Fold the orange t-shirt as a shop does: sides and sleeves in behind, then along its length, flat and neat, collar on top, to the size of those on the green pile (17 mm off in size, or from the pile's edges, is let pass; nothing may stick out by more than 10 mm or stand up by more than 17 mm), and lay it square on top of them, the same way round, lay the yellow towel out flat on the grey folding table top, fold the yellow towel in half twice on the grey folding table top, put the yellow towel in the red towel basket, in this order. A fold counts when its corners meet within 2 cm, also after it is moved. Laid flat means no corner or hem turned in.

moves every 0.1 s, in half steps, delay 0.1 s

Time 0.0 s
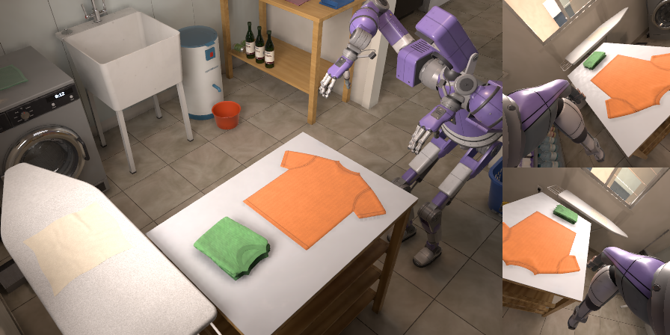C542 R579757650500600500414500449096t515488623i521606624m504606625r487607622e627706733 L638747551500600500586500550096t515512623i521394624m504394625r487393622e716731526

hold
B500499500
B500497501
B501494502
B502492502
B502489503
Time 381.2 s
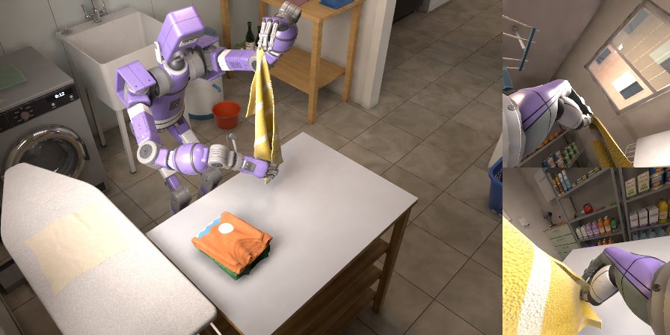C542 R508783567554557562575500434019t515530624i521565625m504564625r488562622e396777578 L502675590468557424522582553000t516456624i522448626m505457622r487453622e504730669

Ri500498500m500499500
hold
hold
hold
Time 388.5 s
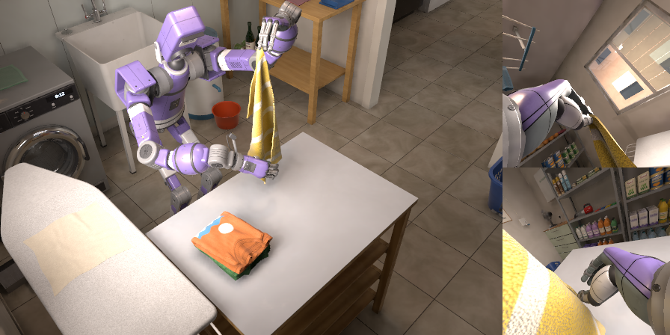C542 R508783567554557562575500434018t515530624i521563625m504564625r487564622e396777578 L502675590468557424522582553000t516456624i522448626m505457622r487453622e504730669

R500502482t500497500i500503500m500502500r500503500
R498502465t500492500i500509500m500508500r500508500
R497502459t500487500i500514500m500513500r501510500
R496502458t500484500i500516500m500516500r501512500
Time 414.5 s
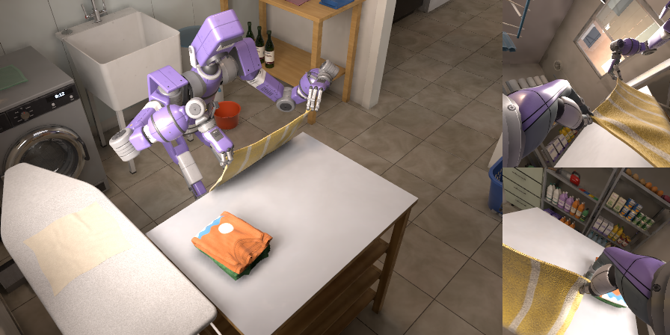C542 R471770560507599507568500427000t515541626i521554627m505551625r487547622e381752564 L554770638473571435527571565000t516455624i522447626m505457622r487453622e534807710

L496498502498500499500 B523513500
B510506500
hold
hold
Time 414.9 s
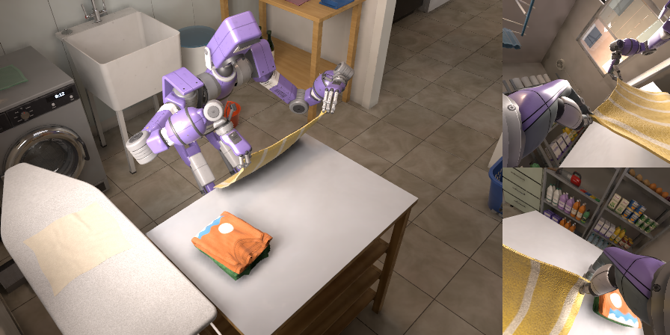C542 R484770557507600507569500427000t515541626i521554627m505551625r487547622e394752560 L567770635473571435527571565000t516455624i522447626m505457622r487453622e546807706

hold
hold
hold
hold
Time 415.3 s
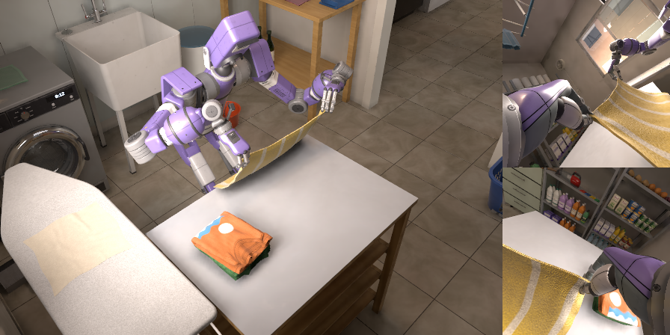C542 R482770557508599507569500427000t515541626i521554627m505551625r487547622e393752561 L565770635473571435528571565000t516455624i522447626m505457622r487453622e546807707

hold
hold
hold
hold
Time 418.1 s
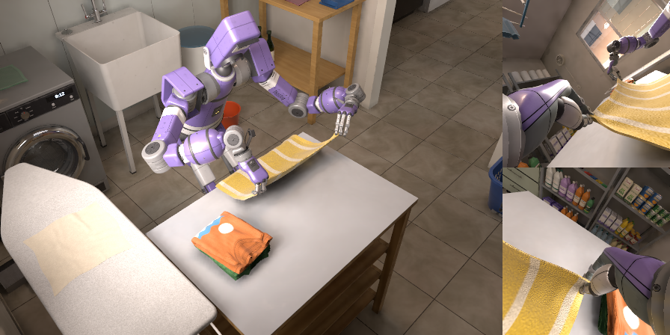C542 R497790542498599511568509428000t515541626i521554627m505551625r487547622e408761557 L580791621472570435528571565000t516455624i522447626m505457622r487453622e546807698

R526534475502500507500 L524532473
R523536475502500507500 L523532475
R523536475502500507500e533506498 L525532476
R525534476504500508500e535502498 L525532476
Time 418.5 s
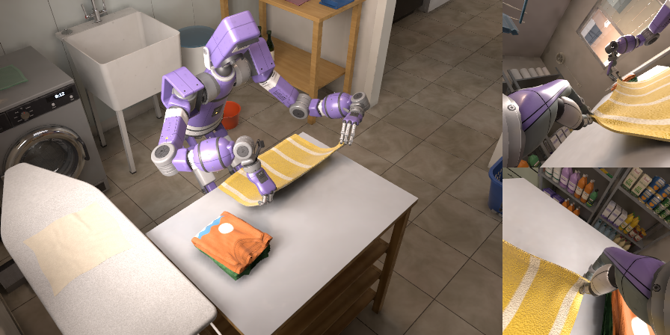C542 R502798537492599513568515428000t515541626i521554627m505551625r487547622e416764556 L585798615472570435528571565000t516455624i522447626m505457622r487453622e548805693

R526534475504500508500 L523530475
R523534475502500507500 L522530476
R521526478503500505500 L519526480
R518522481503498505500 L517522483501502498500
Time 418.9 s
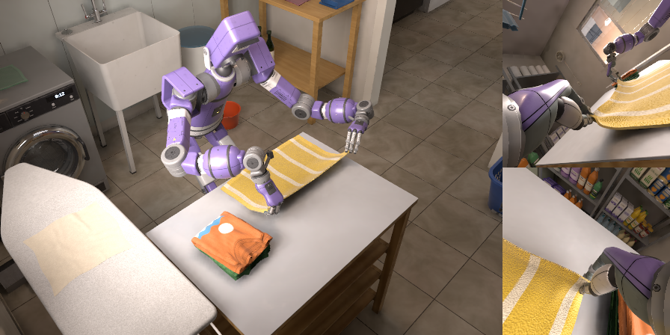C542 R507806531486598515567521428000t515541626i521554627m505551625r487547622e424766556 L590805610472570435528571565000t516455624i522447626m505457622r487453622e550802688

R517518483505500504500 L517520483
R517518483505500504500 L517520483500502500500
R517520483506500505500 L515520484500504500500
R515518484503500505500 L515518484
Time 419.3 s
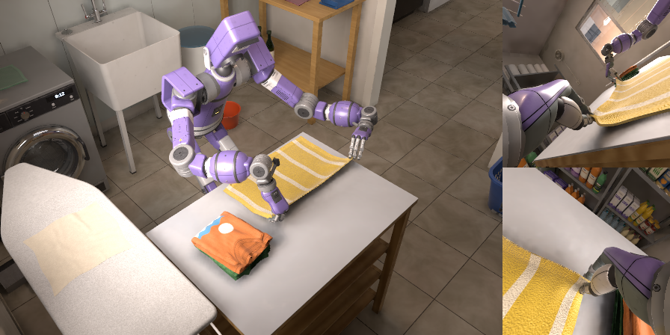C542 R511810528482597519566526430000t515541626i521554627m505551625r487547622e431766557 L594810606472571435529571564000t516455624i522448626m505458622r487453622e553798683

R508510491502500504500 L510510490
R503502497
R500500500
hold
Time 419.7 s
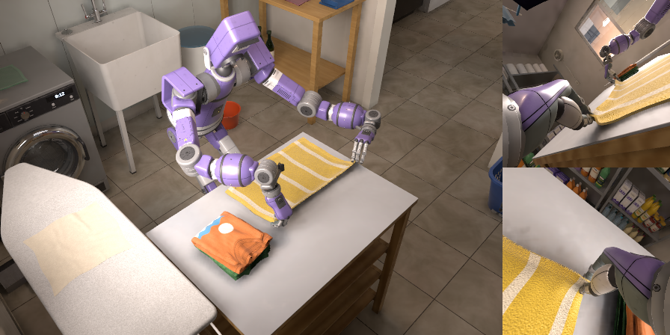C542 R513813525479595522565530430000t515541626i521554627m505551625r487547622e436767558 L596812604471571436530571564000t516455624i522448626m505458622r487453622e555793680

hold
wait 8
R503502497 L500502497
R504504495 L499504494
R505504494 L501506493
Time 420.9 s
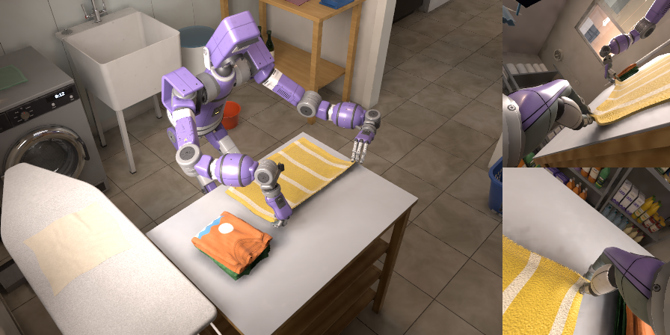C542 R513813525480596521565530430000t515541626i521554627m505551625r487547622e436767558 L596812604471571436530571564000t516455624i522448626m505458622r487453622e555793680

R505506494 L502506491
R505506494 L502504491
R504506493 L501504493
hold
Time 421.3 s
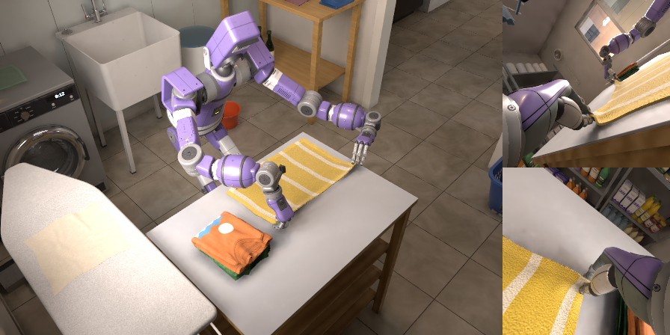C542 R514814524480595522565530430000t515541626i521554627m505551625r487547622e438767558 L596813602471571436530571564000t516455624i522448626m505458622r487453622e556792678

hold
hold
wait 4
R501498498t504534483i499479490m499492495r500502500 Lt503473485i497522490m500501499r500498500
R501496498t502514493i500497498m499503498r500508500 Lt501489494i499507497m500492502r500492500
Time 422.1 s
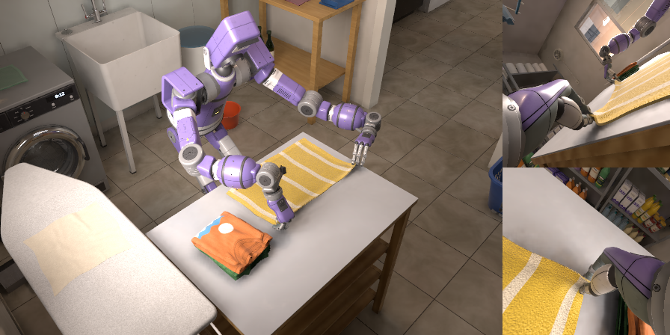C542 R514815523480596521565530430000t515541626i521554627m505551625r487547622e438767558 L596814601471571436530571564000t516455624i522448626m505458621r487453622e556792678

R503496500t500490499i501511499m499515500r500517500 Lt499508500i500494499m500483504r500486500
R504496498t500481500i501516499m501519501r500518500 L500498500t499516501i500489500m500479504r500483501
R503496497t500479500i500516499m501516501r501511500 Lt499518502i499485500m499483504r500489500
R503496497t500488500i500509500m500507501r500509500 L500498503t500513501i498491498m499488501
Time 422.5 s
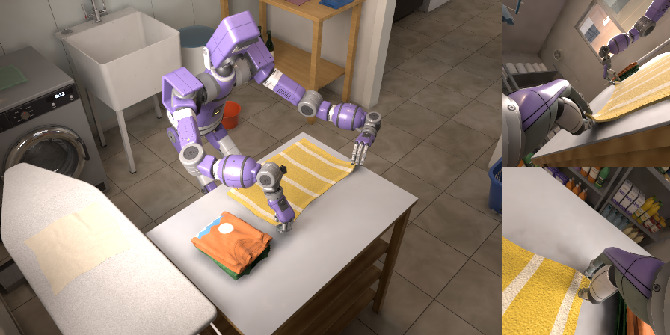C542 R515814523480596521565530430023t515529625i521566626m504567625r487565622e439767558 L596813601471571436530571564011t515466624i522438626m505441625r487437622e556792678

R503494497t500497500i500502500m500502500 L503498505t500504500m498493500
R503492497 L506500508t500499500m499495500
R504492495t500501500 L507500511i499501499m499497501
R504494495 L508500512i500503500m500499501
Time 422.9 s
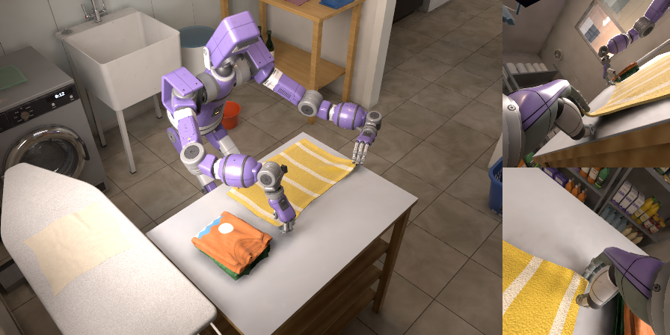C542 R515812522480596521565530430034t515522625i521571625m504571625r487571622e440766558 L597813603471571436530571564026t515472624i520431624m503432625r487434622e556791678

R505494497 L508500512i500504500
R505492497 L508500512m501501501
R503486497497500497500 L510498516i500504500
R500480500495500493500 L514496521m501501500
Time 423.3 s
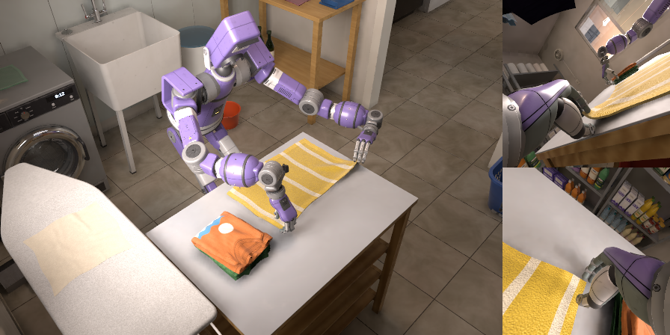C542 R516811521480596521565529430033t515523625i521571625m504571625r487571622e442765558 L599813606471571436530571564023t515471624i520434625m504433626r487434622e557790679

R498478499495500493500 L514496524m500501500
R500478500494500495500 L514498524m500501499
R500476500494500495500 L514498521m500501500
R500478500495500496500 L514496521i501501501m500501500
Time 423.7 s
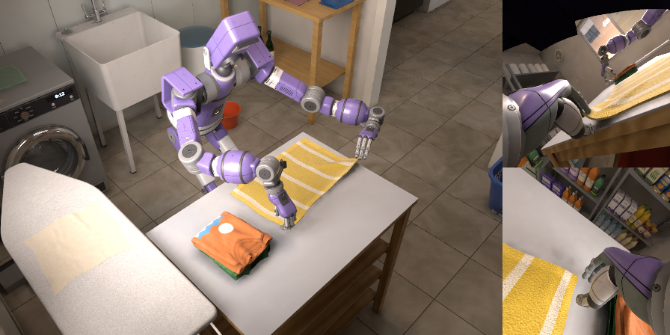C542 R516806521484597517567523429033t515523625i521571625m504571625r487571622e439764558 L602813611471571436530571564021t515471624i520436625m504434625r487434622e559788681

R500488500 L507498514m500501500
L502500504
hold
R500500500
hold
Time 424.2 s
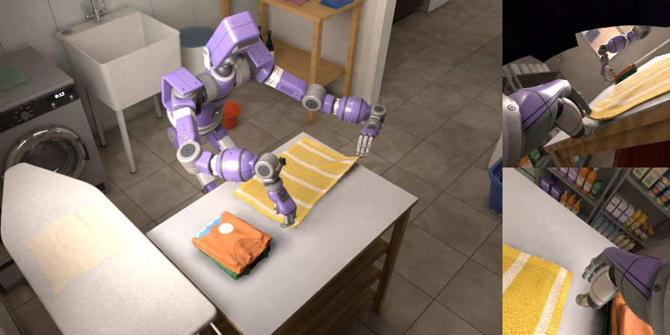C542 R516804521485598515567521429033t515523625i521571625m504571625r487571622e438763557 L603812613471571436530571564021t515471624i521436626m504435626r487434622e560786682

R499498502498500499500t500497500i500502500m500502500r500503500 L502498501t500502500i500498500m500498500r500498500
R495488506495500496500t500495500i500505500m500505500r500505500 L499486504506494499500t500507500i499491500m500492500r500493500
R490476512495500493500 L495472506511486496500t500511500i499486499m500489500r500489500
R486468517495500493500e467488493 L491462508514482496500i499486499
R483468517492500494500 L491458508513482497500i500490499m500495500
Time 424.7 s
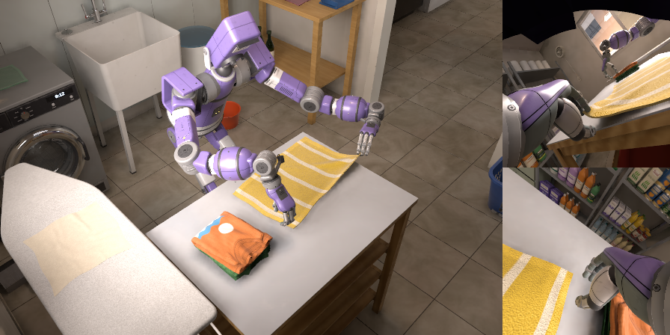C542 R516801522488598513568518428041t515519625i521575625m504575625r487576622e434763557 L603809614475574438527567569035t515478625i521428626m504428626r487428622e558792686

R485466519492500494500 L491456508514480496500m500497499
R485466519492500494500 L491458508514480496500
R487472515494500495500 L486464504514480499500i500501500m500500499
R489480514 L480472496514478501500i500504500m500502500
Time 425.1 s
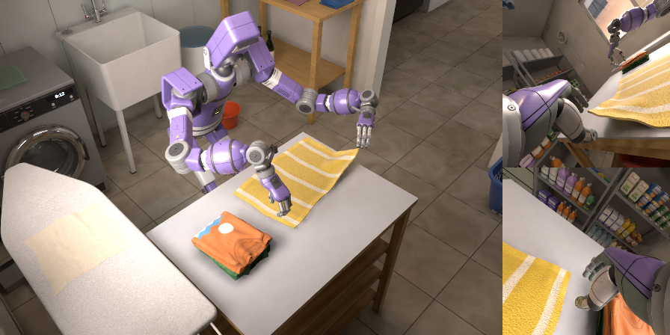C542 R512793526493600507568510427043t515518625i521576625m504576625r487576622e427761556 L601800616486581443518558579047t515483624i521418625m504422625r487423622e554798693

R491486514500500497500 L476478491517476504500i500505501
R491486514 L476478491517476504500
R491486514498500499500 L475478493517476504500
R491486511 L475478493516476505500i500501500
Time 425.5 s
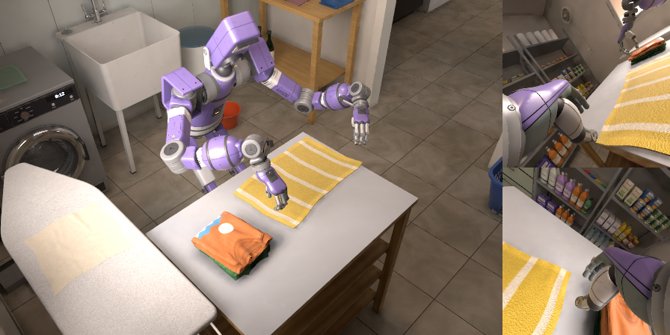C542 R510790529495600505568507427043t515518625i521576625m504576625r487576622e424760555 L597795615494588453503548588045t515483624i521423625m504424625r487423622e553801698

R491486511498500499500 L476480491516476505500
R490486512498500499500 L478478492517476504500
R491486514498500499500 L478478492517476504500
R491486514498500499500 L476480491517476504500
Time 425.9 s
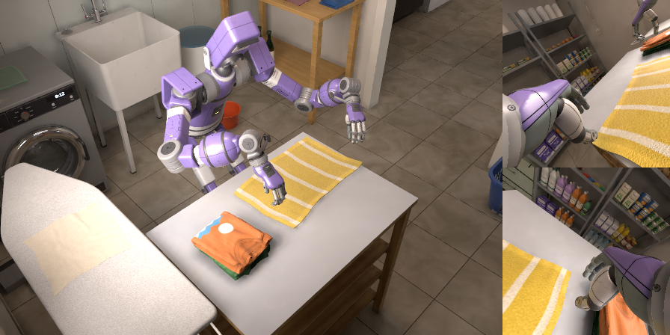C542 R508787532496600504568505427043t515518625i521576625m504576625r487576622e421760555 L592791614499593464484535592044t515483624i521424626m504424625r487423622e554799698

R493486512498500499500 L476478491519476505500
R490486512498500499500 L476478491519476505500
R490486512498500499500 L476480491517476504500
R493486512498500499500 L476480491517476504500
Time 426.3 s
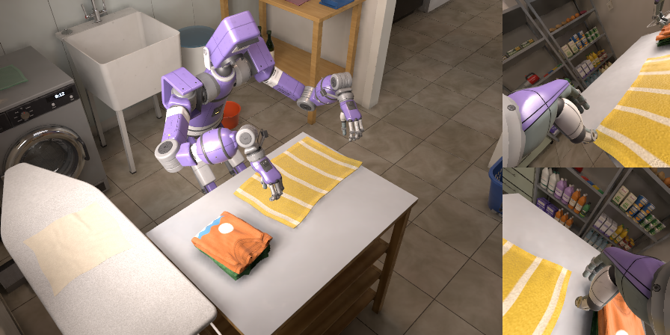C542 R506784535497600502568503427043t515518625i521576625m504576625r487576622e419759555 L587786612502597478466521592044t515483624i521424626m504424625r487423622e556795694

R493486512498500499500 L478478492517476504500
R490488512498500499500 L476478491517476504500
R490488512498500499500 L476480491516476505500e512466463
R490486512500500497500 L479480491517476504500e517458470
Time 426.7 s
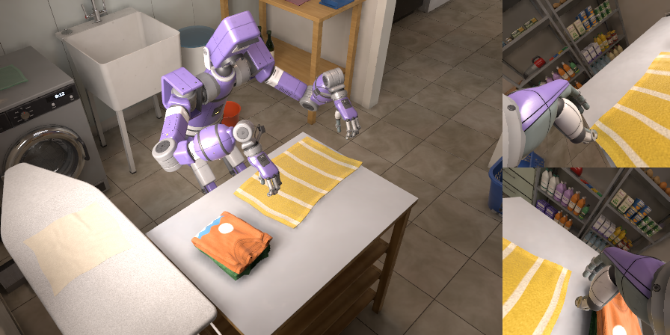C542 R504781537499600501568502427043t515518625i521576625m504576625r487576622e417758555 L582782611502600491449509585044t515483624i521424626m504424625r487423622e559790686

R494490511 L487486494513482503500e514466480
L494494498
hold
L500500500
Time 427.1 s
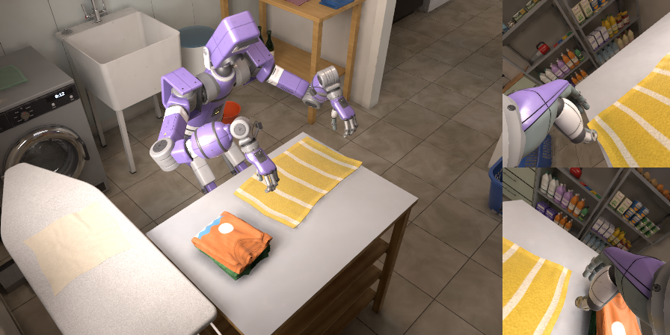C542 R503779539500600501568500427043t515518625i521576625m504576625r487576622e415757555 L579779610500600500438500578044t515483624i521424626m504424625r487423622e561784682

hold
hold
B497500500
B487499499
R499498502 B473499499
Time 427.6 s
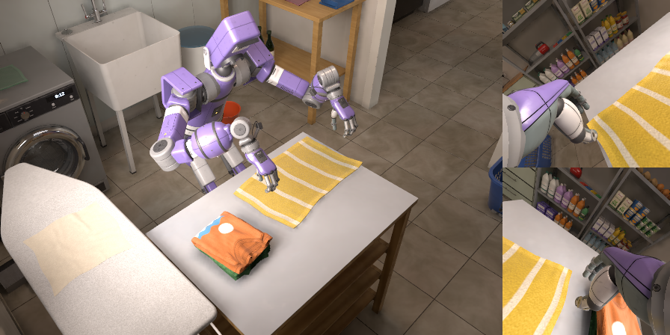C542 R503779539500600501568501427043t515518625i521576625m504576625r487576622e415757556 L579779610500600500438500579044t515483624i521424625m504424625r487423622e561784682

R495494503498500499500 B462499498
B459499498
R497498503 B469499499
B485499500
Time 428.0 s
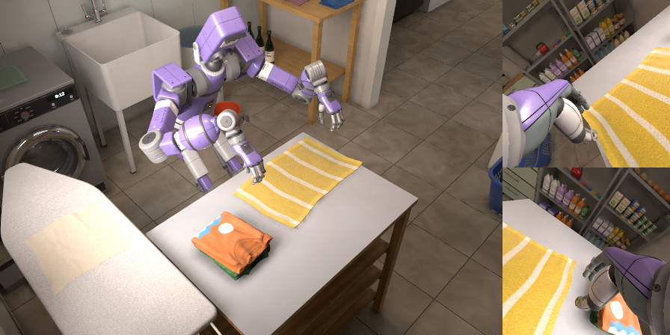C542 R490778551500600500568500427043t515518625i521576625m504576625r487576622e404757566 L566778622500600500439501579044t515483624i521424626m504424625r487423622e551784691

hold
hold
hold
hold
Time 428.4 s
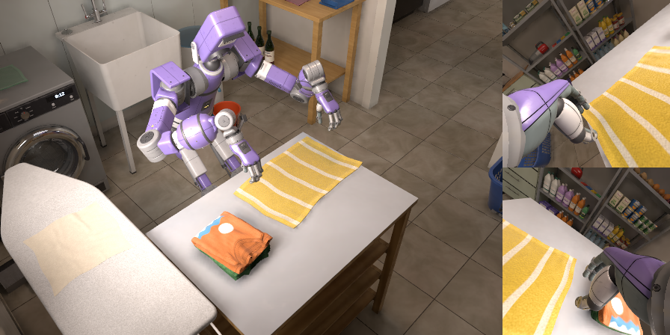C542 R489779551500600500568500427043t515518625i521576625m504576625r487576622e401757569 L565779622500600500439500579044t515483624i521424625m504424625r487423622e548784694

hold
hold
R523516488 L508504494
R545530477 L514508489500498500500e505492504
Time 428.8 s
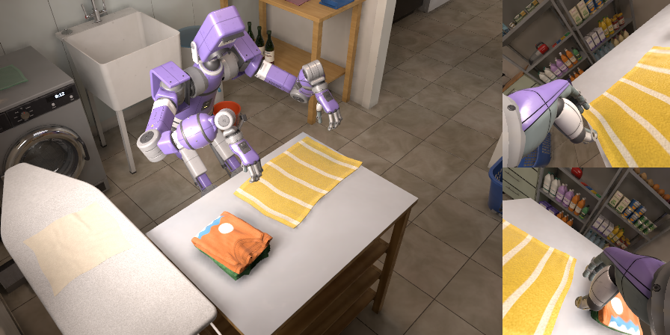C542 R490779551500600500568500426043t515518625i521576625m504576625r487576622e402757568 L565779622500600500439500579044t515483624i521424626m504424625r487423622e548784694

R551538472 L518510484e508488506
R551538472 L518510484500498500500e506488505
R553536473 L517510486
R553536473 L517510486500498500500
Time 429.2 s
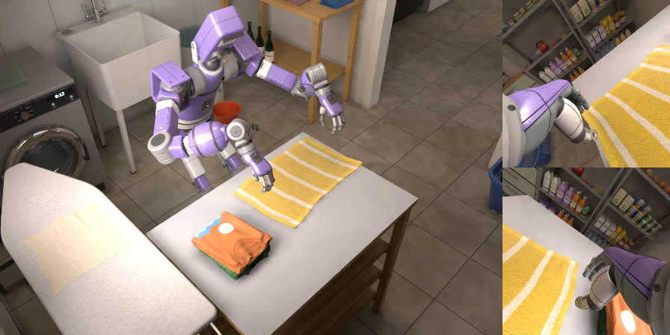C542 R501787545500600501568501427043t515518625i521576625m504576625r487576622e411760568 L569781619500600500438500578044t515483624i521424626m504424625r487423622e549782694

R551538472 L517510486
R551538472 L517508486500498500500
R553536473 L517508486
R553536473 L517510486498498499500
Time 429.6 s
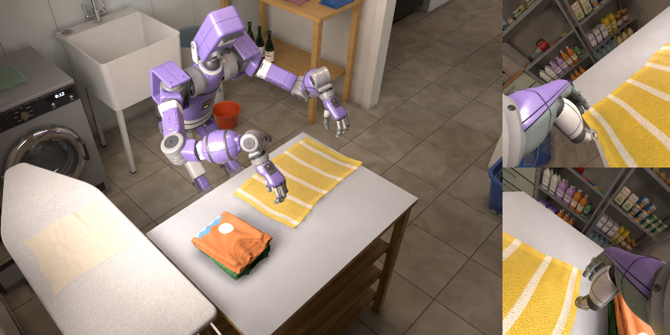C542 R512795540500600501568501427043t515518625i521576625m504576625r487576622e422763570 L573783616500600500437499577044t515483624i521424626m504424625r487423622e549781693

R553536473498498499500 L517510486
R547536474 L517512486500498500500
R531534484 L520514482500498500500
R514534493 L521516481500498500500
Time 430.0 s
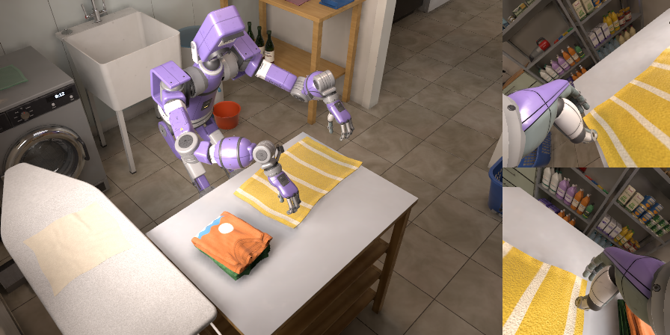C542 R522802534500600501569501427043t515518625i521576625m504576625r487576622e434765573 L576785613500600500436500577044t515483624i521424626m504424625r487423622e549781691

R504532498 L524518481
R503534500 L524518481500498500500
R504534498e503508503 L524520481
R504532498 L521518481
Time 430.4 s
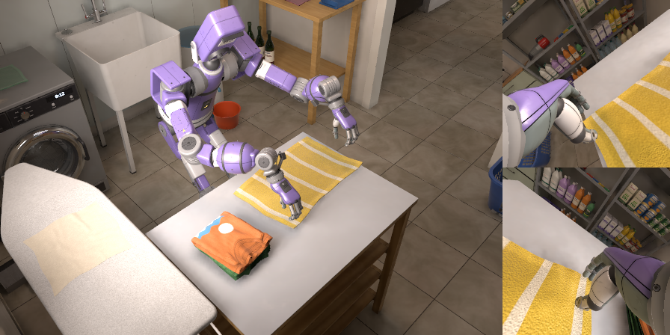C542 R524810534500600500569500427043t515518625i521576625m504576625r487576622e436768575 L582789608499600500435499576044t515483624i521424626m504424625r487423622e548780688

R503522500 L516514487
R502514501 L509508492
R500510500 L505506494498498499500
R500510500 L505508494
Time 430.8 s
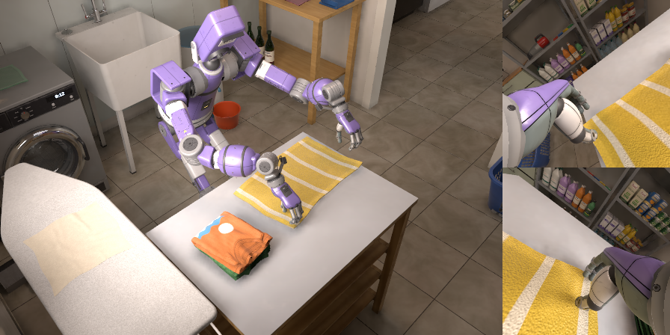C542 R525815533500600500569500427043t515518625i521576625m504576625r487576622e436770575 L585792605500600500435499576044t515483624i521424626m504424625r487423622e547780686

R500510500 L504510495
R500508500 L504508495
hold
hold
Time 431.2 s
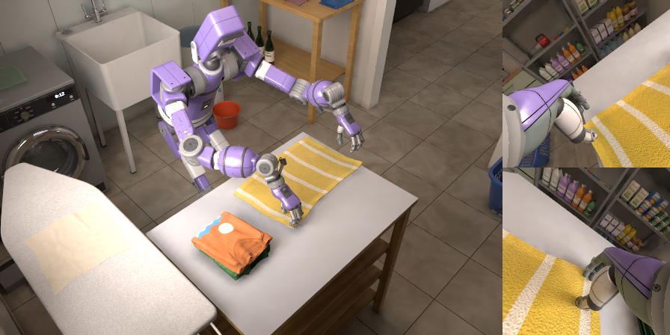C542 R525816533500600500569500427043t515518625i521576625m504576625r487576622e436770575 L586794604500600500434500575044t515483624i521424626m504424625r487423622e547780685

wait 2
Rt501499500
L503500500
hold
R500504500 L501500498
Rm499500500
hold
R497504500i500501500
R493504499m500501500
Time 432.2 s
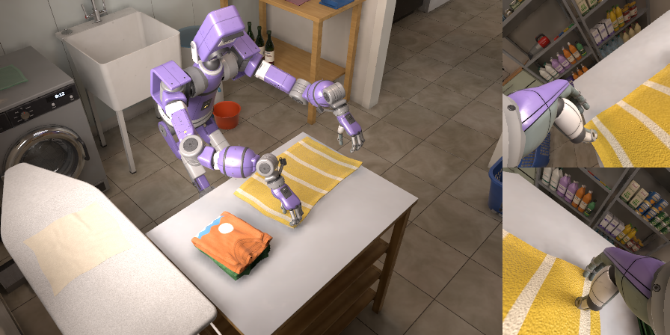C542 R525816533500600500569500427043t515517624i521576625m504576625r487576622e436771575 L586794604500600500434500575044t515483624i521424625m504424625r487423622e547780685

R488504495
R484504495
R482504493
R482504493t499499500m500500501
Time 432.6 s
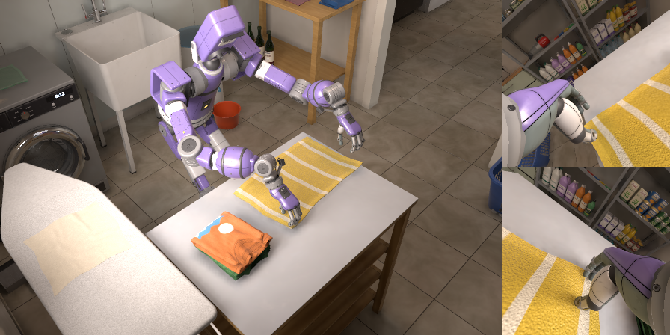C542 R523816533501600500569500427044t516518624i521576625m504577625r487576622e434771575 L586794604500600500434500575044t515483624i521424626m504424625r487423622e547780685

R484504495
R484504495
R482504493
R482504493t498499500
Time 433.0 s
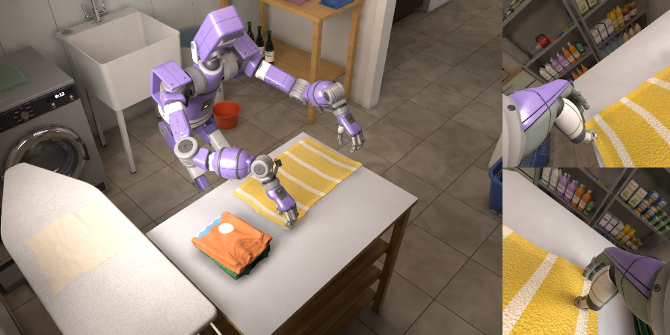C542 R520816532501600500569499427044t516518624i521576625m504576626r487576622e431771574 L586794604500600500434500575044t515483624i521424626m504424625r487423622e547780685

R484504495
hold
R494502498
R496494499
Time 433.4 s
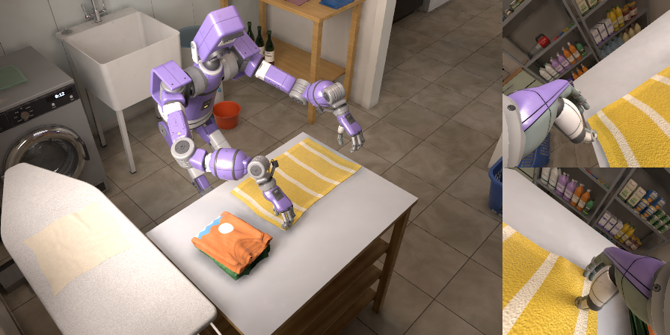C542 R517816531501600500569499427044t515518624i521576625m504576626r487576622e429771573 L586794604500600500434500575044t515483624i521424625m504424625r487423622e547780685

R497482500
R500472500m500500499
R500470500
R500472500t501501500
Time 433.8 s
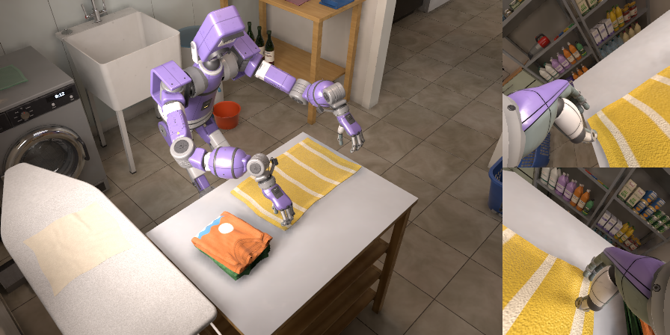C542 R517813531500600500568500427044t514517624i521577625m504576626r487576622e428770573 L586794604500600500434500575044t515483624i521424626m504424625r487423622e547780685

R500474500
R500484500
hold
hold
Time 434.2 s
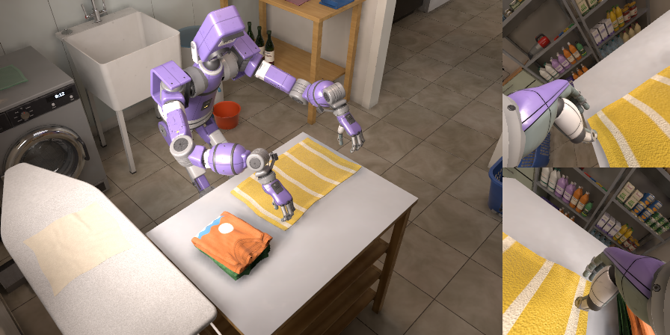C542 R517808531500600500569500427044t515518624i521577625m504576625r487576622e429768572 L586794604500600500434500575044t515483624i521424626m504424625r487423622e547780685

hold
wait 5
R503500497 L505510497
R504500495 L509518492
R507500495 L509522492
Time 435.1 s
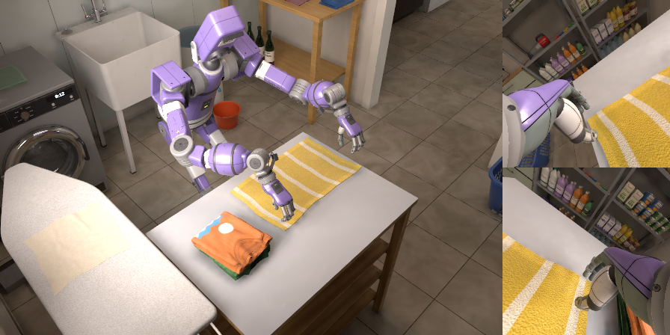C542 R517808530500600500569500427044t515518624i521577625m504576625r487576622e429768572 L587795604500600500434500575044t515483624i521424625m504424625r487423622e547780685

R507500495 L509522492500498500500
R504500495 L509522492
R504500495 L512522492500498500500
R504500495 L512522492
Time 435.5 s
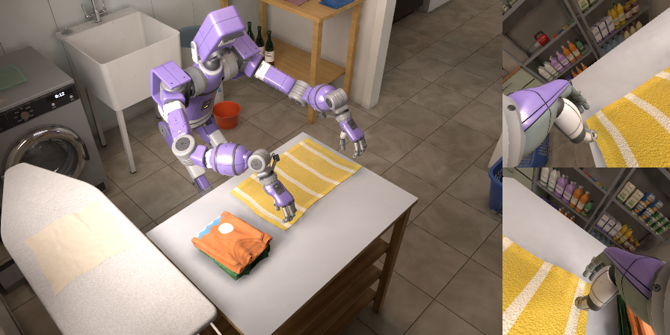C542 R518808529500600500569500427044t515518624i521577625m504576625r487576622e430768573 L589800602500600500433500574044t515483624i521424626m504424625r487423622e546781683

R505500494 L510522490
R507502495 L509522492500498500500
R505502497 L509522492
R504500495 L511522493
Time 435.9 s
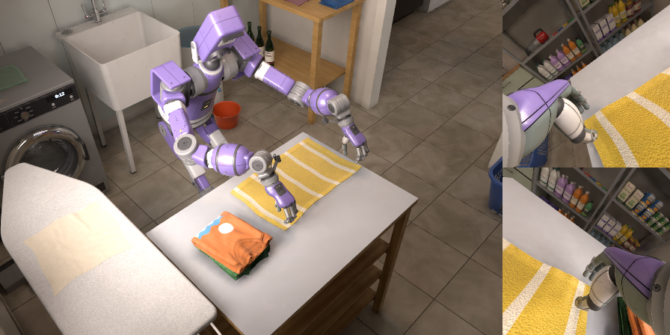C542 R519808528500600500569500427044t515518624i521577625m504576625r487576622e432767573 L591805600499600500432499574044t515483624i521424626m504424625r487423622e545781682

R504500495 L511520493500498500500
R503508497 L507518495
R501514498 L503516497
R501516498 L498518499
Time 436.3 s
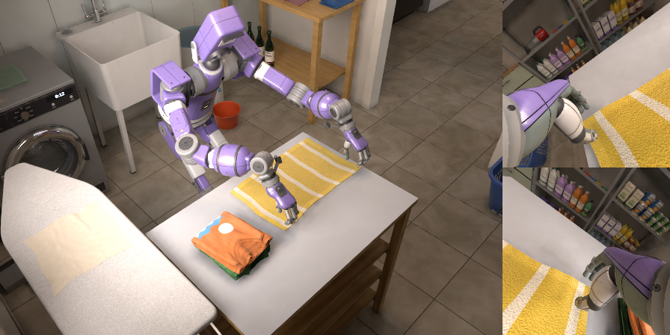C542 R520809528500600500568500427044t515518624i521577625m504576625r487576622e433767574 L593809599499600500432499573044t515483624i521424625m504424625r487423622e544781680

R501516498 L500518500
R500518500 L500516500
R500518500 L500514500
R501514498e500498500 L500514500
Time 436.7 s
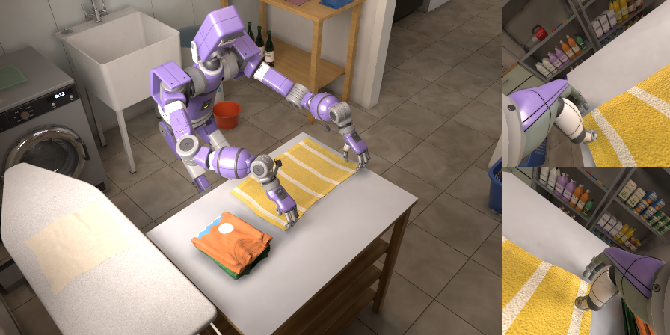C542 R520813527500600500569500427044t515518624i521577625m504576625r487576622e434769574 L593813599499600500432499573044t515483624i521424626m504424625r487423622e543783681

R501512498 L500512500
R500510500 L500512500
R499512502 L500510500
R500510500 L500510500
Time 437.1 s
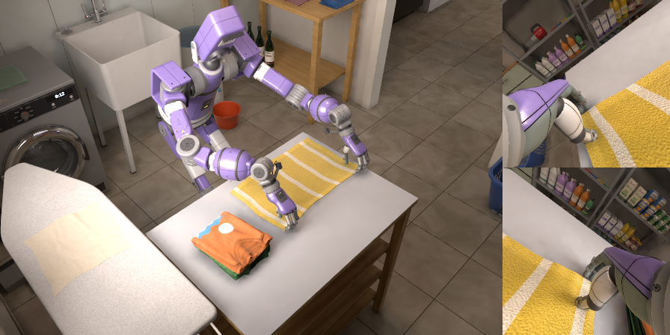C542 R520815527500600500569500427044t515518624i521577625m504576625r487576622e434769574 L593815599499600500432499573044t515483624i521424626m504424625r487423622e543784681

R500510500 L500510500
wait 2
Rm500500501
hold
Rt500502500i500497500m500498500r500497500 L500504500t500497500i500503500m500502500r500503500
Rt500505500i500495500m500494500r500494500 Lt500495500i500505500m500504500r500505500
